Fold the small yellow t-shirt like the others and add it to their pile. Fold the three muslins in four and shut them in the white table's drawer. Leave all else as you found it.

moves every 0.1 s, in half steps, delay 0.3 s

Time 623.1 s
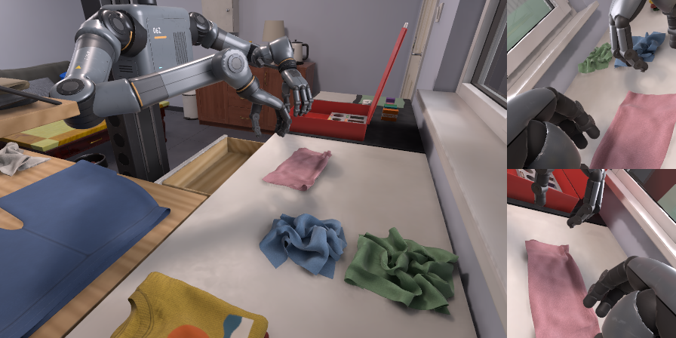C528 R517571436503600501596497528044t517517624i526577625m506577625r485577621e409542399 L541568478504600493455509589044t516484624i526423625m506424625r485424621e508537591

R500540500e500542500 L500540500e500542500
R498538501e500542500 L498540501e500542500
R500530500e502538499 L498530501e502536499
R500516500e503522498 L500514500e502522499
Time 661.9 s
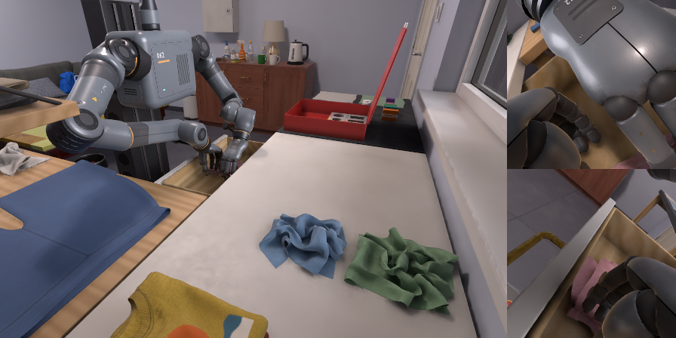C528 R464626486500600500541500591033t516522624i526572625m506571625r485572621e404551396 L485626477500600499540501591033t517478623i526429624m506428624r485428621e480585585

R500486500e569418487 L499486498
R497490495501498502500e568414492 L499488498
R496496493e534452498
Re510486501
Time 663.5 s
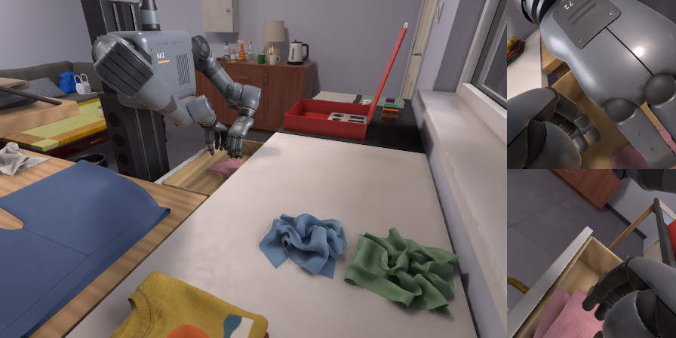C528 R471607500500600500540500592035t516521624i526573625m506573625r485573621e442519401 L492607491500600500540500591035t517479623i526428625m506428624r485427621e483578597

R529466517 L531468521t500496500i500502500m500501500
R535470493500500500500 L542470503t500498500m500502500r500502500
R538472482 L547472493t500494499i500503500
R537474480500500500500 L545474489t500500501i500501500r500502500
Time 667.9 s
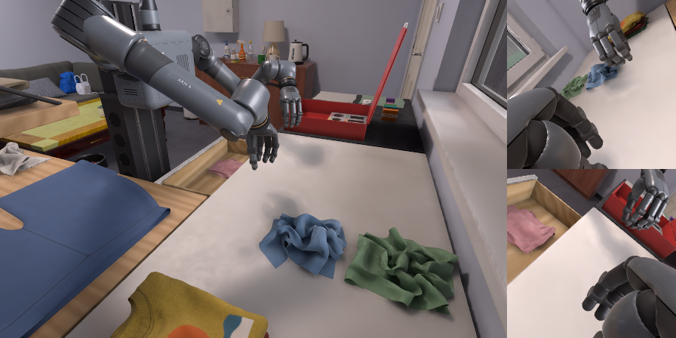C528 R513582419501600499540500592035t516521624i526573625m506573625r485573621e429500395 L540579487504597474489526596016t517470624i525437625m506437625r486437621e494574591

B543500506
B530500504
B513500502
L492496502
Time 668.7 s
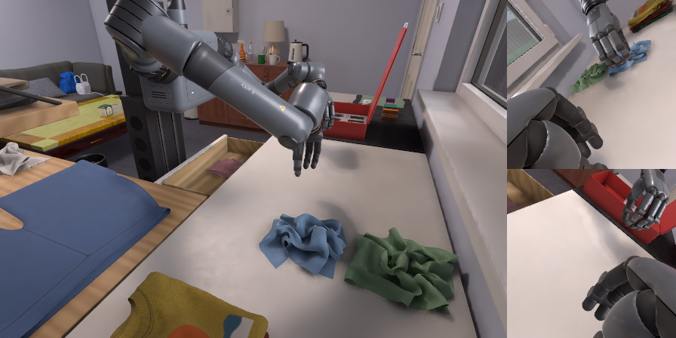C528 R538583412500600500538500592035t516521624i526573625m506573625r485573621e454500386 L563580480504597474487526596016t517470624i525437625m506437625r486437621e515574584

hold
hold
hold
hold
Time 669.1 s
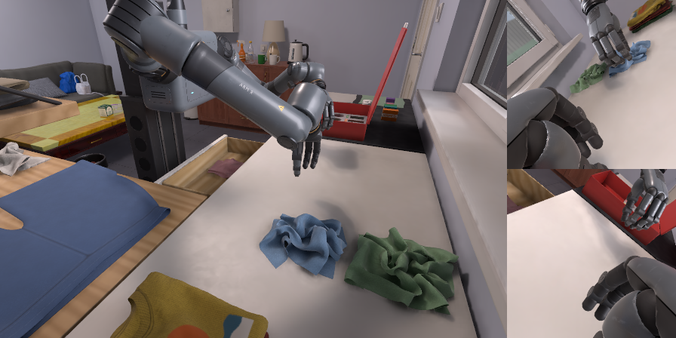C528 R539583411500600500538500592035t516521624i526573625m506573625r485573621e454500386 L564581480504597475487526596016t517470624i525437625m506437625r486437621e515574584

hold
R502500503
R511498510501500495500
R525496518504500488500
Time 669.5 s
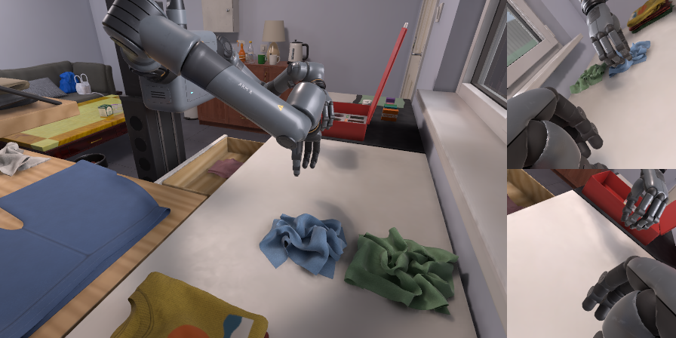C528 R539583411500600500538500592035t516521624i526573625m506573625r485573621e454500386 L564581480504597474487526596016t517470624i525437625m506437625r486437621e515574584

R537494527506502482500
R547490535507504477500
R556486543509506472500
R566482547510508466500e508520498
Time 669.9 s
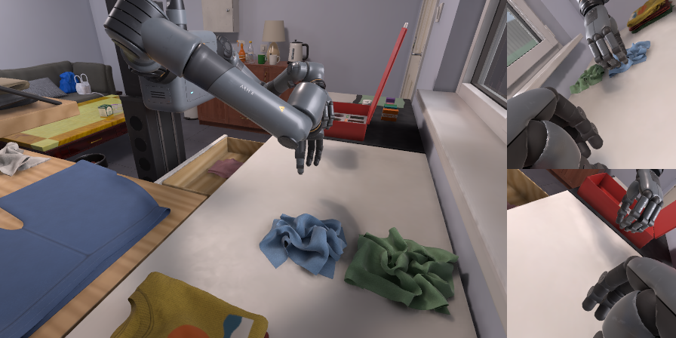C528 R544582415508600502539495592035t516521624i526573625m506573625r485573621e455501386 L564581480504597474487526596016t517470624i525437625m506437625r486437621e515574584

R573476547511512463500e508522498
R575472543508516463500e508524498
R577470538508522463500e508528498
R575468532507526465500e508534498
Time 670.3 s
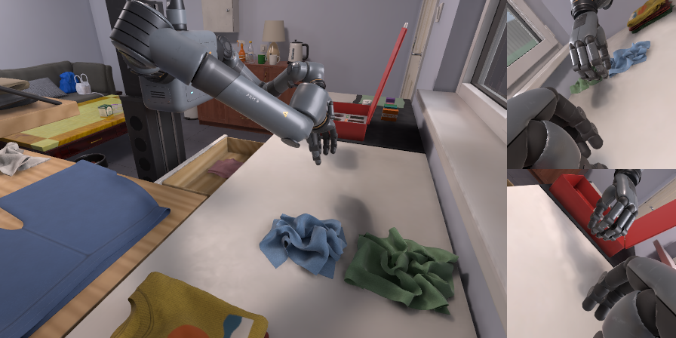C528 R559578425531595507542480589035t516521624i526573625m506573625r485573621e457506386 L564580480504597474487526596016t517470624i525437625m506437625r486437621e515574584

R570470519503532470500e508540498
R561472505501536474500e502544496
R551478488499540482500
R536490471494542494500e499554494
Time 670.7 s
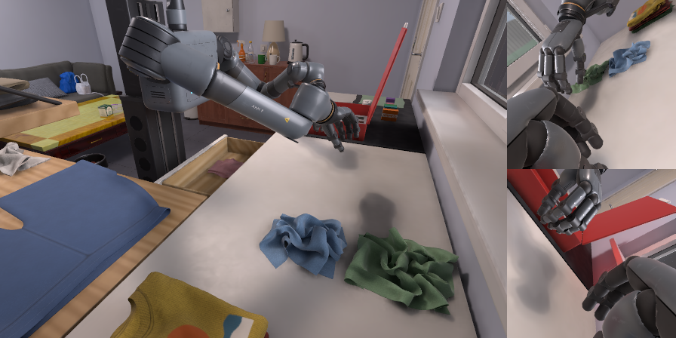C528 R576571431554584502551465578035t516521624i526573625m506573625r485573621e459512386 L564581480504597474487526596016t517470624i525437625m506437625r486437621e515574584

R522500454490542503500e493556497 Le501498502
R501514439488538514500e489560497
R480524432488532523500e485560498
R459532431490524534500e480556498
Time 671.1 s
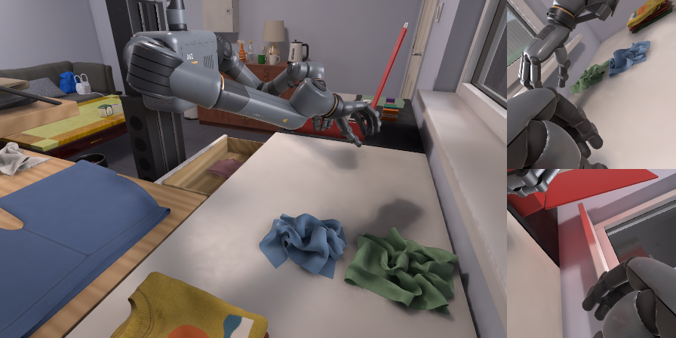C528 R584568424555581482571465561035t516521624i526573625m506573625r485573621e459522385 L564581480504597474487526596016t517470624i525437625m506437625r486437621e515574584

R442536439493514539500e476552498
R430536449497502542500e474548499
R421532459501492544500e472544500
R416524469506484541500e471542501
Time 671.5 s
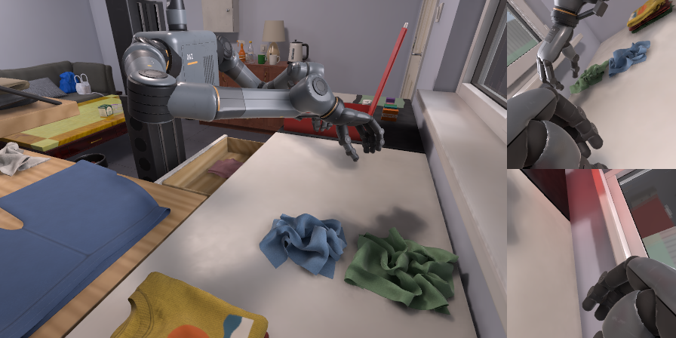C528 R574576410531590469586487549035t516521624i526573625m506573625r485573621e454534385 L564581480504597474487526596016t517470624i525437625m506437625r486437621e515574584

R414516477512478535500e469540502
R417508482515472528500e466534502
R421502485515470521500e469528502
R426496486516468516500e469526502
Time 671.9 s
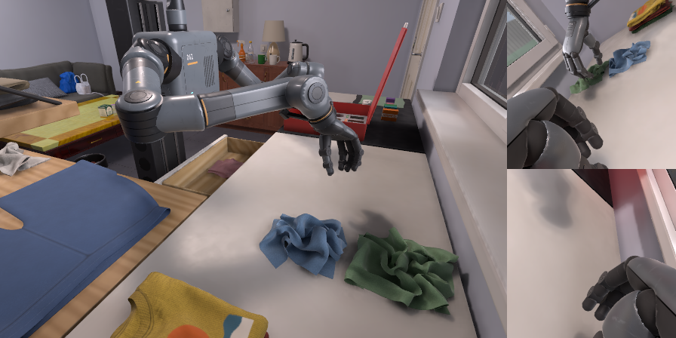C528 R555581403506597476580510559035t516521624i526573625m506573625r485573621e447544385 L564581480504597474487526596016t517470624i525437625m506437625r486437621e515574584

R433492489516468511500e472522503
R438490490516472507500e476518503
R445488491515474505500e476516503
R454488493513476502500e480512502
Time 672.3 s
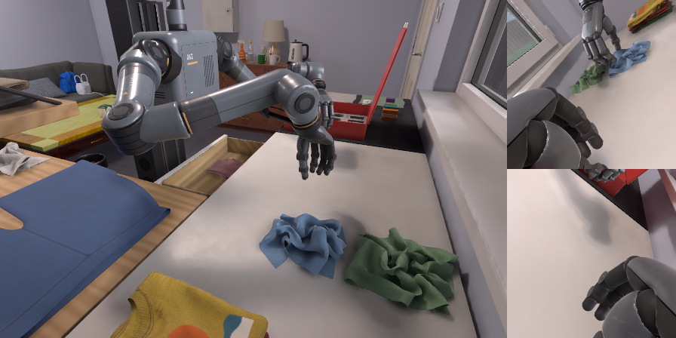C528 R539581401499599488562510577035t516521624i526573625m506573625r485573621e440550385 L564581480504597474487526596016t517470624i525437625m506437625r486437621e515574584

R464490494512480500500e485508502
R474492495509486499500e489506502
R482494497504492500500e494506501
R490496499503496501500
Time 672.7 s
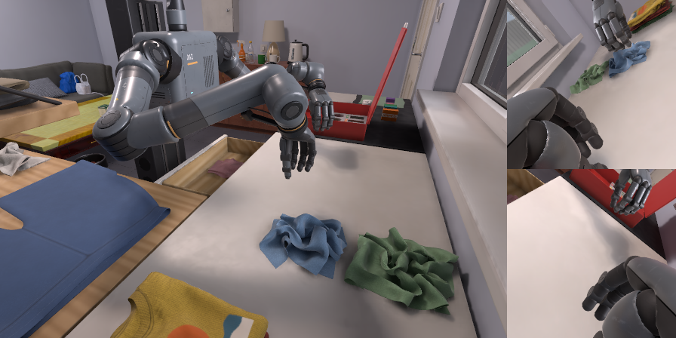C528 R528579400500600498547502588035t516521624i526573625m506573625r485573621e435552386 L564580480504597474487526596016t517470624i525437625m506437625r486437621e515574584

hold
hold
R498506478500498500500r500499500 L485504474497498499500
R494510455i500499500m500499500 L469508449496496500500
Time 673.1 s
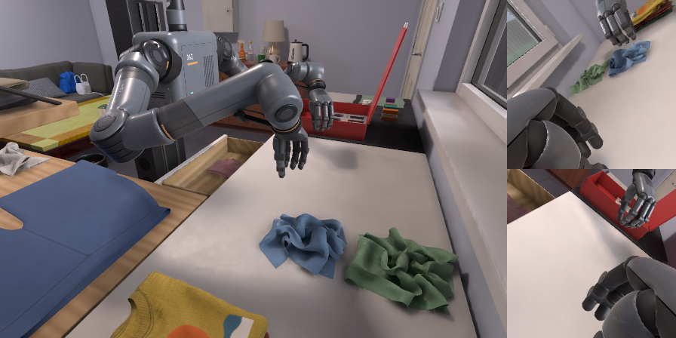C528 R526578399500600500543500590035t516521624i526573625m506573625r485573621e434553386 L564581480504597474487526596016t517470624i525437625m506437625r486437621e515574584

R491512447500496500500 L462508437496494500500
R491512447t500501500r500499500 L462508437496494498500
R493512450500496500500 L462508441496494498500
R493510450500496500500 L463508443495494499500
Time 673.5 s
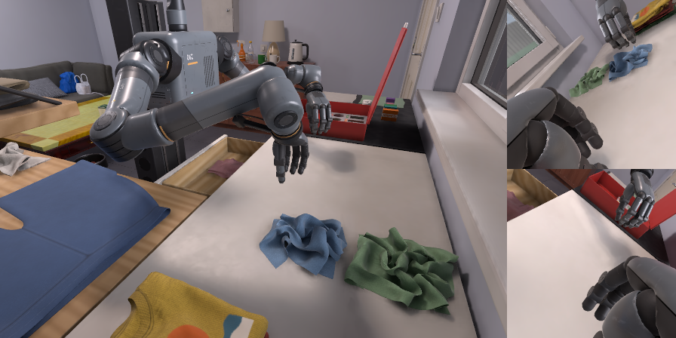C528 R525580392500600500542499591034t516521624i526572625m506572625r485572621e434553386 L558582471504596472484528595016t517470624i525437625m506437625r486437621e514577579

R495510449500496500500i500499500 L464508440495494499500
R492512449t500501500r500499500 L463508438496494500500
R492514449500496500500m500499500 L464508440496494500500e482522450
R493512450 L464508440495494499500
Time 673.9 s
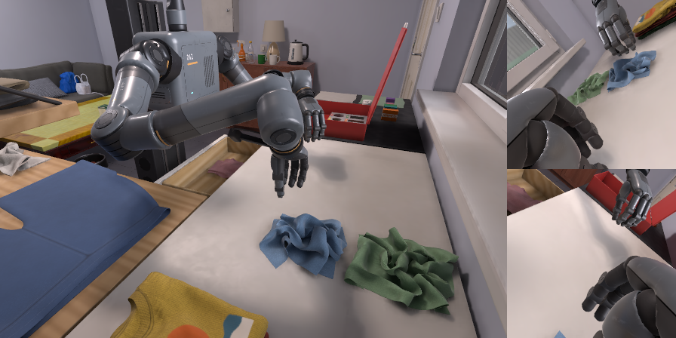C528 R523582380500600501539499592033t517522624i526572625m506572625r485572621e436551385 L550584457507595470480531593016t517470624i525437625m506437625r486437621e513581571

R493514457500496500500 L467510441495494499500
R493516465 L468512440495494499500
R495518468500496500500 L471512440497494499500
R495518468 L470510439497494499500
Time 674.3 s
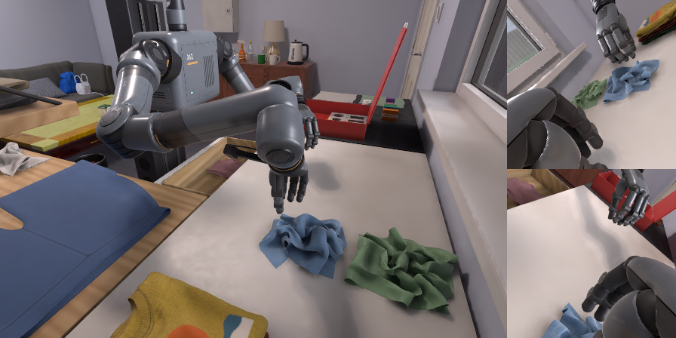C528 R521585370501600502536498593032t517523624i526571625m506571625r485571621e439550385 L543586444509594467476534591016t517470624i525437625m506437625r486437621e509586560

R495518468500496500500 L470510439496494498500e500498461
R495518468 L468510440496494498500e517486471
R495516468500496500500 L469512441496494500500e525482471
R495516468 L471512440496494500500e523480465
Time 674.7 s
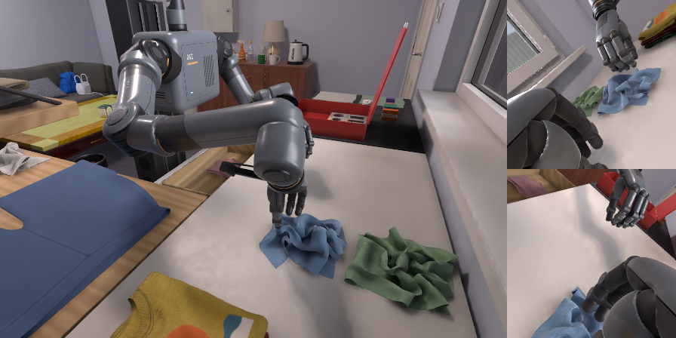C528 R520589363501600503534497594031t517523624i526571625m506571625r485571621e443549386 L536588430511593465472537589016t517470624i525437625m506437625r486437621e507587550

R495518468498496501500 L470512439496494498500e521478462
R494516471 L471510445496494498500e518478461
R497510483500498500500 L482506466e512486477
R499502494
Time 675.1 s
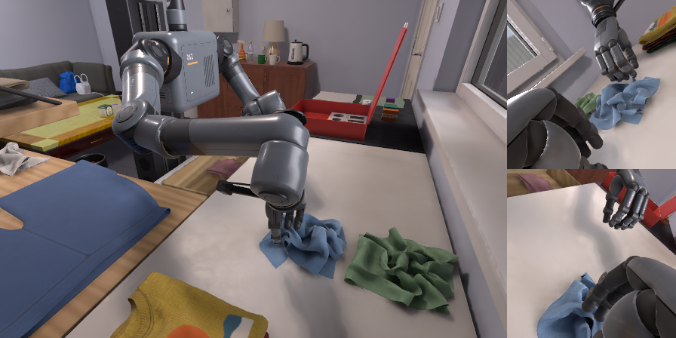C528 R519593356501600503531497595031t517523624i526571625m506571625r485571621e448548386 L529591417514592463468539586016t517470624i525437625m506437625r486437621e512582542

L500498500498500501500
hold
L501500497
R500504500 L500502484e512486488
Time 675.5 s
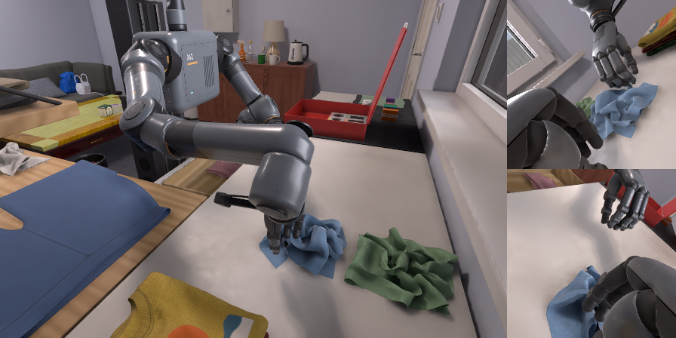C528 R519594353501600503530497595031t517523624i526571625m506571625r485571621e451547387 L527592412515591462467540585016t517470624i525437625m506437625r486437621e513580538

R501508502 L499502468e521476476
R501510502500498500500 L500504461e513478467
R500510500 L500506458
R500508500 L499504459
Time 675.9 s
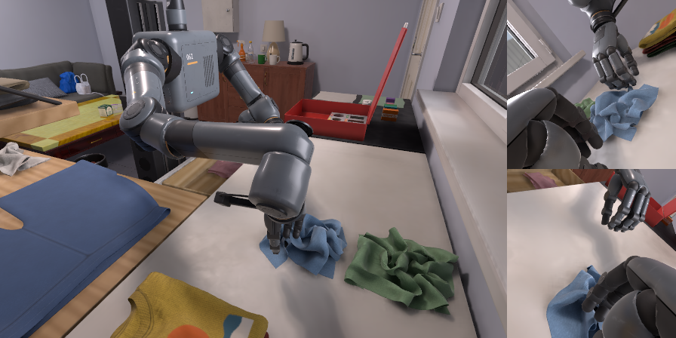C528 R519595353501600503530497595031t517523624i526571625m506571625r485571621e451547387 L527592409515591462467541585016t517470624i525437625m506437625r486437621e515578536

R500510500 L498504462
R501510502 L500504461
R501508502500498500500 L500504461
R500508500 L499504459498500501500e500478465
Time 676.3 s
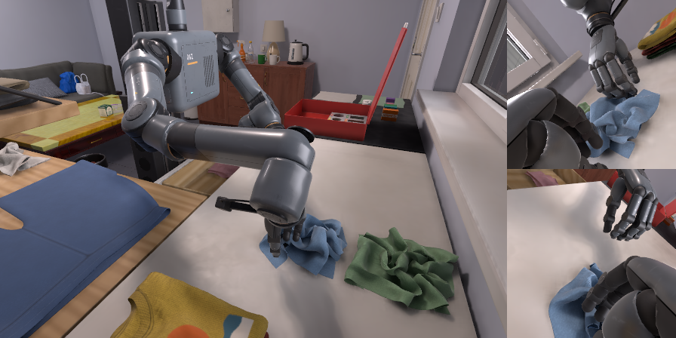C528 R519597353501600503530497595031t517523624i526571625m506571625r485571621e451547387 L527593400515592462467540585016t517470624i525437625m506437625r486437621e514575527

R500508500 L498504462e509470469
R501510502 L500506472e509474476
R502510503 L501508483e505482485
R500508504 L504510488e505486490
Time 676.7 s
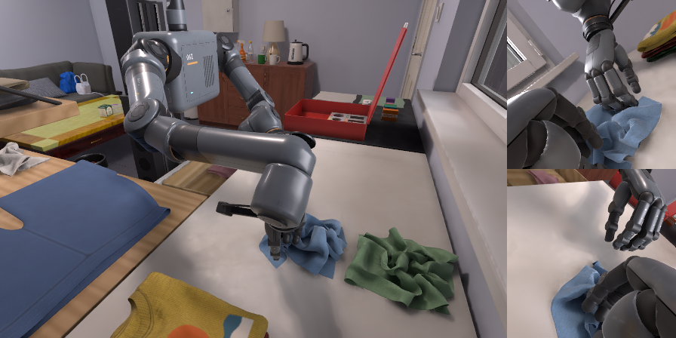C528 R519599353501600503529497596031t517523624i526571625m506571625r485571621e452548388 L527594391514591462467541585016t517470624i525437625m506437625r486437621e514570519

R500508504 L503512489e505488490
R502508503 L502510487e503488489
R501508502 L502510487e500488488
hold
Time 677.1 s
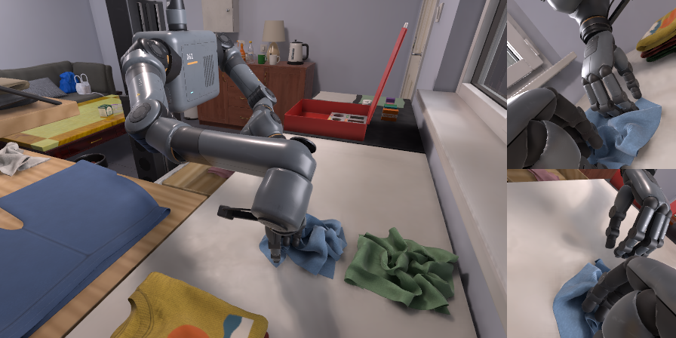C528 R519601354501600503529497596031t517523624i526571625m506571625r485571621e452549388 L528596387514591462467541585016t517470624i525437625m506437625r486437621e515566516

R499502503m500501500
hold
hold
hold
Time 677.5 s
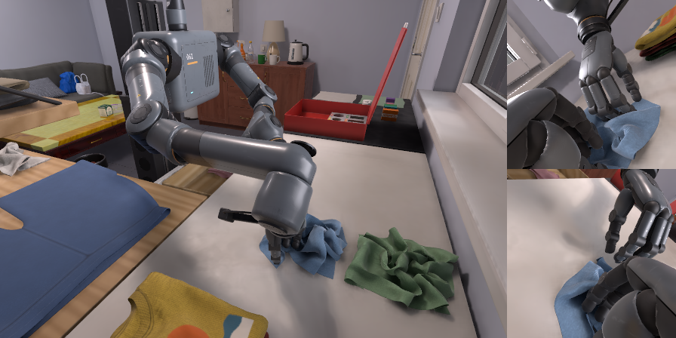C528 R519603354501600503529496596031t517523624i526571625m506570624r485571621e453549388 L528598385514591462467541585016t517470624i525437625m506437625r486437621e515565515

hold
R500502500
R500506500
R500508500
hold
Rt500499500
hold
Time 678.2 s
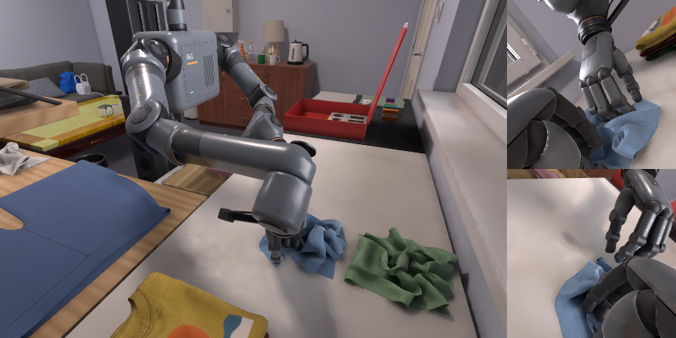C528 R519603354501600503529497596031t517523624i526571625m506571624r485571621e453549388 L528598386515591462467541585016t517470624i525437625m506437625r486437621e515565515

R500508500
Rt500499500
hold
Rt500501500i500499500m500498500r500499500
Rt500507499i500496499r500495500
Rt501515497i499492498m500496499
Rt502521494i499489497m500495498r500496500
Rt502519494i499489497m500494498r500497500
Rr500497500
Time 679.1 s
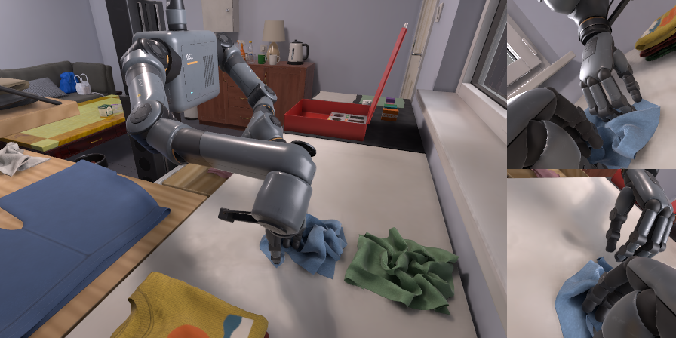C528 R519603354501600503529497596026t517526623i525568624m506570624r486568621e453549388 L528598386515591462467541585016t517470624i525437625m506437625r486437621e515565515

R498504501t500502500i500498500m500497501r500497500
R498506501t499496503i500501502m500499502r500497500
Rt499492504i500503502r500497500
Rr500496500
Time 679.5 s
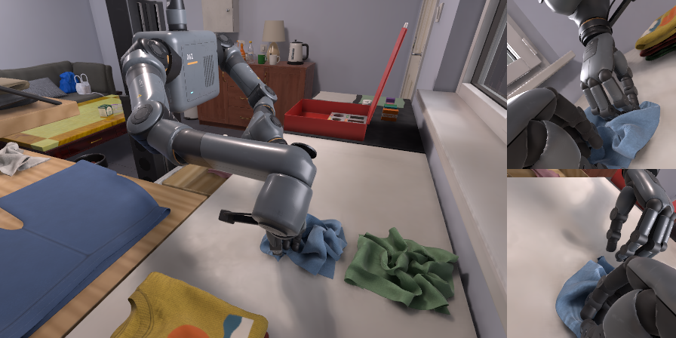C528 R520603354501600503529496596000t519545617i525557621m506564622r486564621e453549388 L528598386515591462467541585016t517470624i525437625m506437625r486437621e515565515

R499508498t499495502m500500501
Rt499495502i500502501m500501502r500499500
Rt499492502i500504501m500502502r500504500
Rt499490502i500505501m500503501r499507500
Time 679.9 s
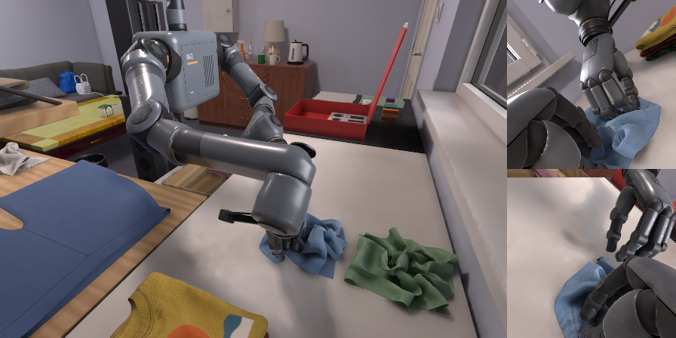C528 R520603355501600503529496596006t518539621i525560623m506562623r486560621e453549388 L528598386515591462467541585016t517470624i525437625m506437625r486437621e515565515

Rt499490502m500504502
Rt500490501m500504501
Rt500492502i500500501m500502502r500499500
R499508498t500492502i500499500
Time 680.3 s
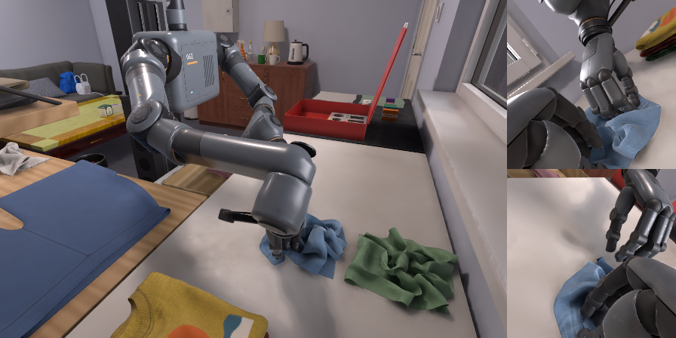C528 R520603355501600503529496596013t517534622i525564624m506563624r486565621e453549388 L528598386515591462467541585016t517470624i525437625m506437625r486437621e515565515

Rt500499501m500501501r500495500
Rt500507499i500496499m500499500r501494500
Rt501513497i499493498m500497499
R498508501t502519494i499490497m500495498
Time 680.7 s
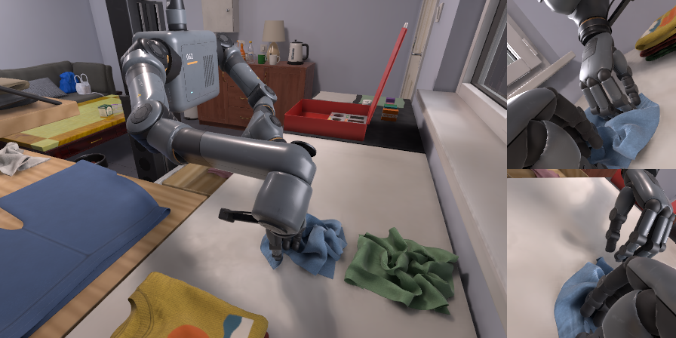C528 R520603354501600503529497596016t517531623i525564625m506563624r486563621e453549388 L528598386515591462467541585016t517470624i525437625m506437625r486437621e515565515

Rt502519492i499489496m500494498r500498500
Rt502516493i499490497m500494499
R499506498t503518492i499489496m500494499
Rt504522488i499486494m500493498r500499500
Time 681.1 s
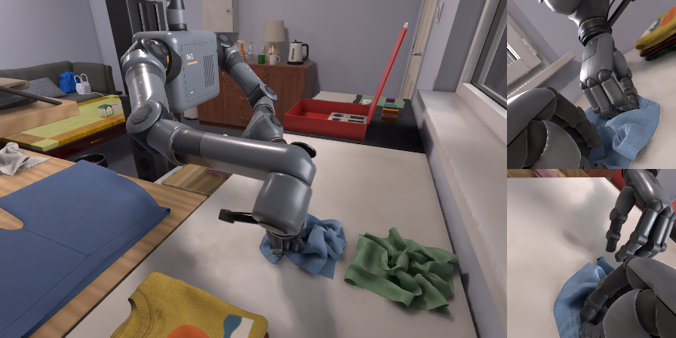C528 R520603355501600503529496596000t517543620i524557623m506559622r486558621e453549388 L528598386514591462467541585016t517470624i525437625m506437625r486437621e515565515

Rt504524488i499484494m500492498r500497500
R499508498t504524487i499484493
Ri499483493
Rt505525486i499482492m500491496r500498500
hold
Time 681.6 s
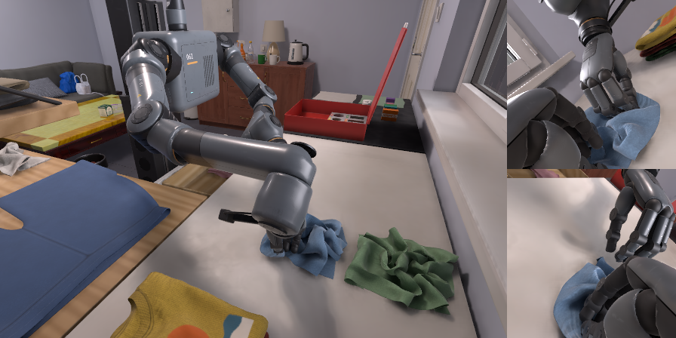C528 R520603355501600504529496596000t517544620i524557623m506558623r487555621e453549388 L528597386515591462467541585016t517470624i525437625m506437625r486437621e515565515

hold
Rm500491497
R499508498
hold
hold
R499508498
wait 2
L502508496
L505514492e503490493
L504518491502500499500e507486491
L505516492e504488491
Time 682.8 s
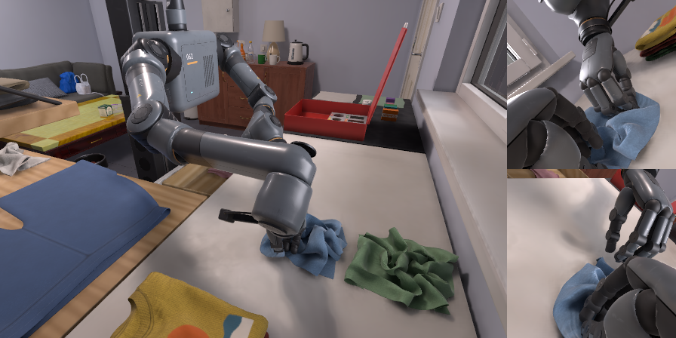C528 R520603355501600504529496596000t517544620i524557623m506557623r487553621e453549388 L528598385515591462467541585016t517470624i525437625m506437625r486437621e515565515

L502514496e503492493
L502510499e504494500
L502510499e504494500
L501510497e503492498
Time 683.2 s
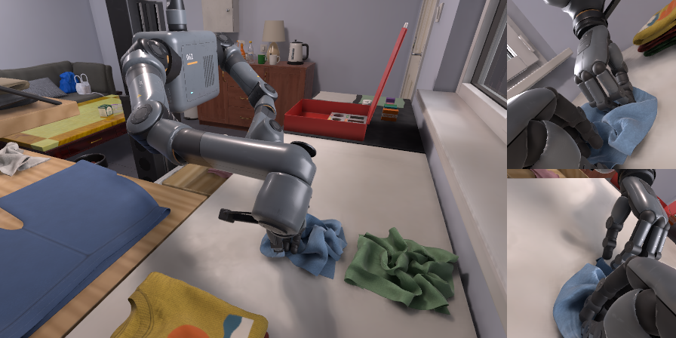C528 R520603355501600504529496596000t517544620i524557623m506557623r487553621e453549388 L529601384515591462467541585016t517470624i525437625m506437625r486437621e516562513

Rt505526486
hold
Rm500491496
Rm500490496
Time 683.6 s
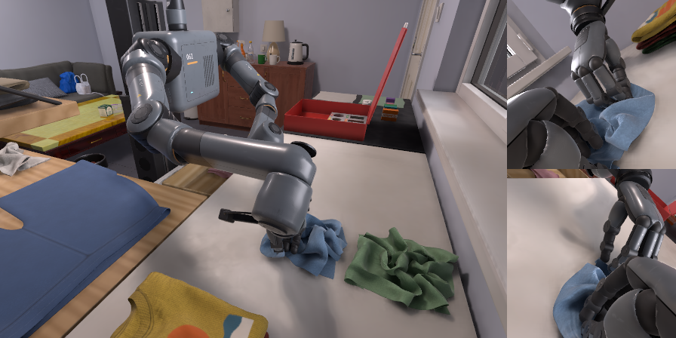C528 R520603355501600504529496596000t517545620i524557623m506557623r487553621e453549388 L529603384515591462467541585016t517470624i525437625m506437625r486437621e516561513

L502502499
hold
L502504499
L501504497
L501506497
R499508498
Rr500499500 Lt499500500
hold
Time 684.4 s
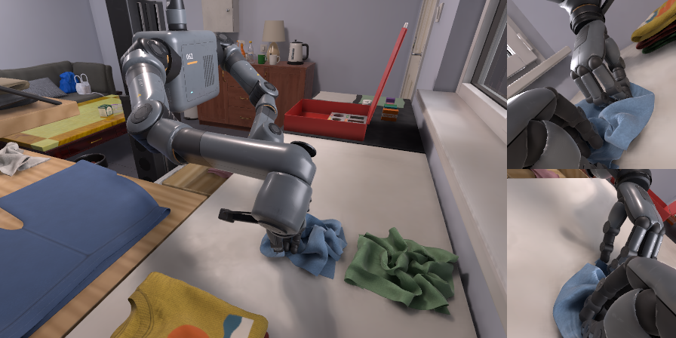C528 R520603355501600504529496596000t517545620i524557624m506557623r487553621e453549388 L529603384515591462467541585015t517469624i525437625m506437625r486437621e516561512

L502504499
L501504506t500501500
L501504513t500502500
L502506515
L501506513
L502508515t499504501
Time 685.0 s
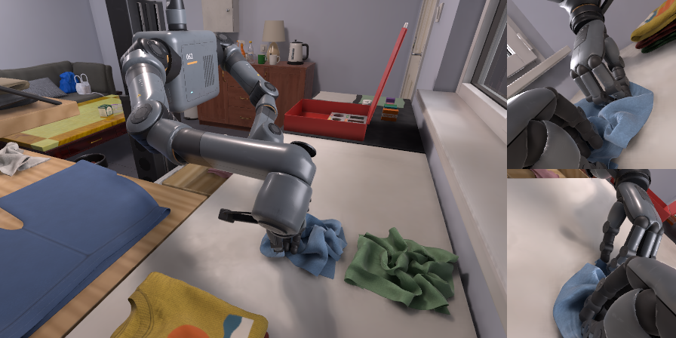C528 R520603355501600504529496596000t517545620i524557624m506557623r487553621e453549388 L529603385515591462467541585014t517467623i525437625m506437625r486437621e517562514

L500508516
L500508516t499507502
L503510517
L502510515t498509502
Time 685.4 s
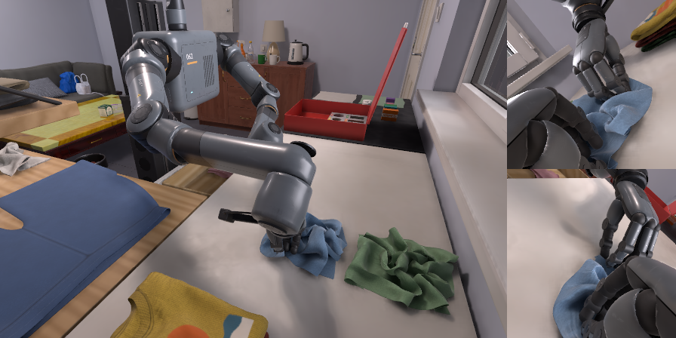C528 R520603355501600504529496596000t517545620i524557624m506557623r487553621e453549388 L528604389515591462467541585012t517465622i525437625m506437625r486437621e519564517

L503510517t498511503
L503510517t498512503
L503512517t497514503
L501514518t497515502
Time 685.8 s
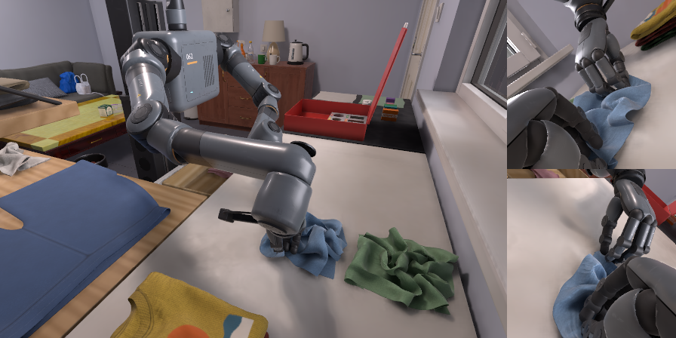C528 R520603355502600504529496596000t517545620i524557624m506557623r487553621e453549388 L528604392515591462467541585010t518464622i525437625m506437625r486437621e520565521

L502514520t497516503
L504514519t497518503
L504514519t497519503
Ri498482492 L502516520t496519503
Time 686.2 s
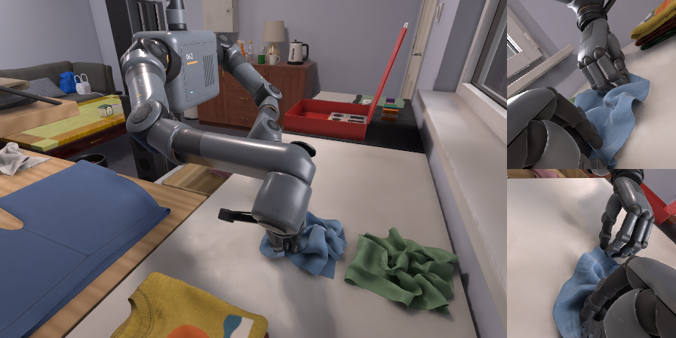C528 R520603355502600504529496596000t517545620i524557624m506557623r487553621e453549388 L528604396515591461467541585010t518463622i525437625m506437625r486437621e521566525

L502516520t496520502
L504516519t496521502
L504516519t496522502
L503516521t496522503
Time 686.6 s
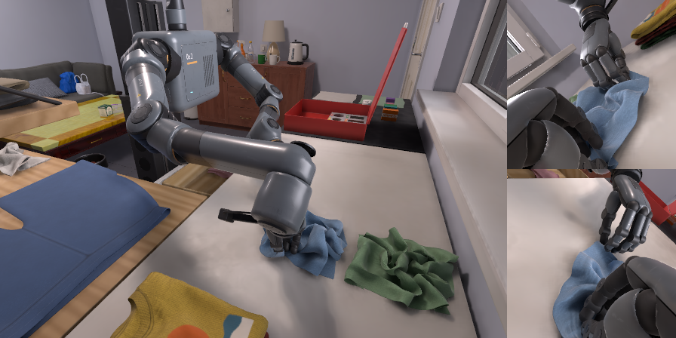C528 R520603355502600504529496596000t517545620i524557624m506557623r487553621e453549388 L528604400515591461467542585011t517464623i525437625m506437625r486437621e522567528

L503518521t496522503
L503518521
L504518519t497522503
L503518512t497522502
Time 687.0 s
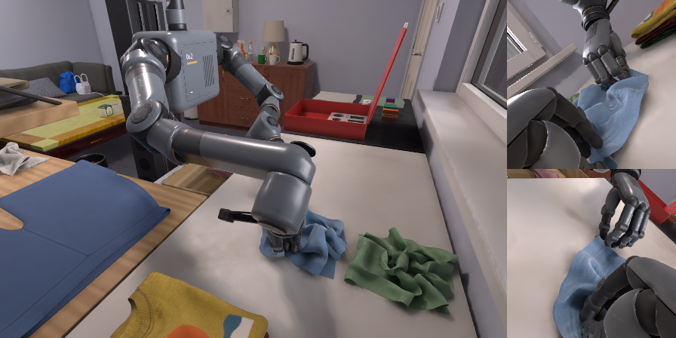C528 R520603355502600504529496596000t517545620i524557624m506557623r487553621e453549388 L528604403515591461467542585013t517467623i525437625m506437625r486437621e524568532

L504518507t497523502
Lt496523502
hold
hold
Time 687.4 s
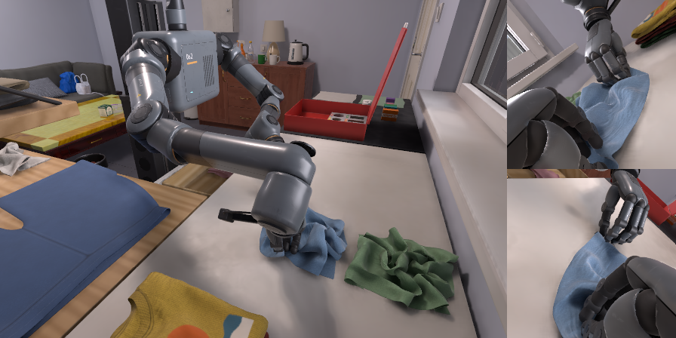C528 R520603355502600504529496596000t517545620i524557624m506557623r487553621e453549388 L528603406515591461467542585015t517468623i525437625m506437625r486437621e524568534

L503520501511504503500t496524501i500499500m500498500r500499500
L503520498519508505500t496526501i500498500m500497500r500497500
L505520497519508505500t497526501
L503522498519508505500t497527501i500497500m500497500r500497500
L503522498522508505500
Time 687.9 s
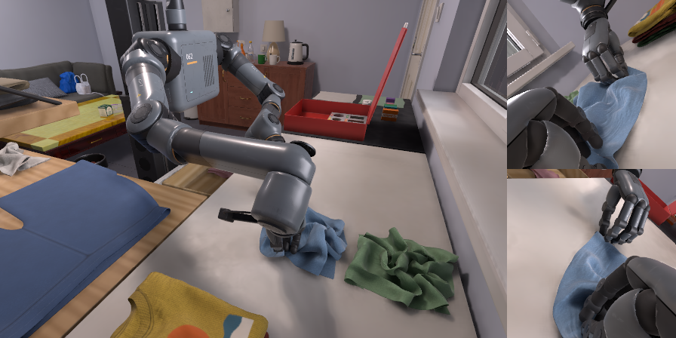C528 R520603355502600503529496596000t517545620i524557624m506557623r487553621e453549388 L528603405512593466469536588018t516470623i525436625m506436625r486436621e527564532

L503522498522510505500t497527500i500497500m500497500r500498500
L503524498522510505500t498526500r500498500
L503524498521508504500t498525500i500498500m500498500r500497500
L502524499519508505500
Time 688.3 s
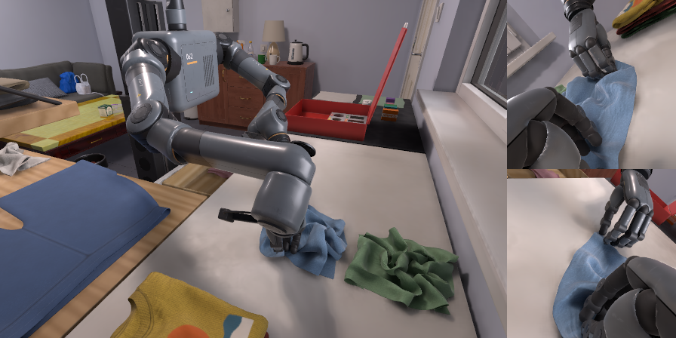C528 R520603355502600503529496596000t517545620i524557624m506557623r487553621e453549388 L528603404507597479474522594026t516476623i525433625m506433625r486433621e530555527

L502524499519508505500t499520500i500499500
L503522501511506503500t500510500i500501500m500501500r500501500
Lt502489499i500506499m500503499r501507500
L503520505500500500500t503474495i499512497m500506498
